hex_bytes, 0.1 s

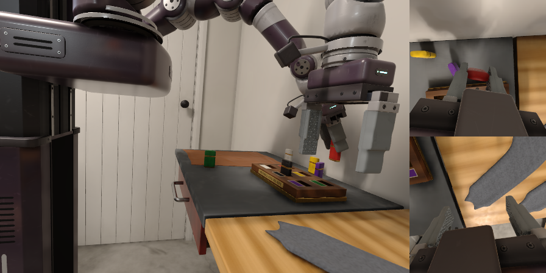R 191 47 294, 0 100 0, 23 0 -97, 94. L 353 62 540, 46 89 -1, -2 0 -100, 35. Base. Camera 978, 1 12 99, 100 -7 0

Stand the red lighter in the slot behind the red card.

80080080080080080000074B7227A28547FD77ABC0800800800
